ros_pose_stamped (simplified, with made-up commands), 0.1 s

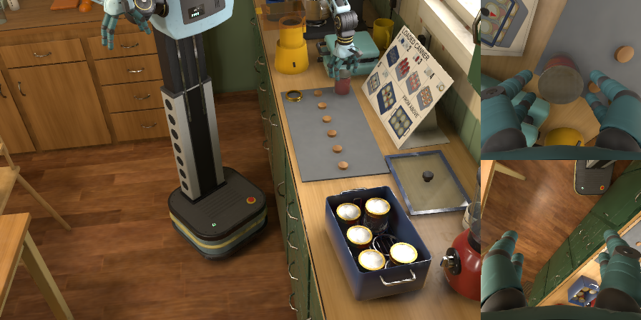R 264 -394 1410, 0 0 -100, 0 100 0, 112, tips 19 -66 131, 19 66 131, -19 66 131, -19 -66 131. L 457 399 1013, 0 0 -100, -11 -99 0, 76, tips 19 46 131, 19 -46 131, -19 -46 131, -19 46 131. Base. Camera 1594 -989 2081, -61 45 -65, 64 76 -8
right_pose: {position: {x: 0.2638, y: -0.3937, z: 1.4100}, orientation: {x: 0.001, y: -1.000, z: 0.000, w: 0.001}}
right_gripper: {position: 0.1117}
right_thumb: {thumb_x: 0.0186, thumb_y: -0.0659, thumb_z: 0.1312}
right_index: {index_x: 0.0186, index_y: 0.0657, index_z: 0.1312}
right_middle: {middle_x: -0.0186, middle_y: 0.0657, middle_z: 0.1312}
right_ring: {ring_x: -0.0186, ring_y: -0.0657, ring_z: 0.1312}
left_pose: {position: {x: 0.4568, y: 0.3993, z: 1.0131}, orientation: {x: -0.999, y: 0.053, z: -0.001, w: 0.001}}
left_gripper: {position: 0.0756}
left_thumb: {thumb_x: 0.0191, thumb_y: 0.0461, thumb_z: 0.1308}
left_index: {index_x: 0.0186, index_y: -0.0457, index_z: 0.1310}
left_middle: {middle_x: -0.0186, middle_y: -0.0457, middle_z: 0.1314}
left_ring: {ring_x: -0.0186, ring_y: 0.0456, ring_z: 0.1310}
base: {forward: 0.0000, left: 0.0000, turn_left: 0.000}

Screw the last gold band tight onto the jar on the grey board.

right_pose: {position: {x: 0.2639, y: -0.3936, z: 1.4100}, orientation: {x: 0.001, y: -1.000, z: -0.001, w: 0.001}}
left_pose: {position: {x: 0.4568, y: 0.3991, z: 1.0145}, orientation: {x: -0.999, y: 0.053, z: -0.001, w: 0.001}}
left_gripper: {position: 0.0765}
left_index: {index_x: 0.0186, index_y: -0.0465, index_z: 0.1310}
left_middle: {middle_x: -0.0186, middle_y: -0.0464, middle_z: 0.1313}
left_ring: {ring_x: -0.0186, ring_y: 0.0462, ring_z: 0.1310}
base: {forward: -0.0001, left: 0.0001, turn_left: 0.000}
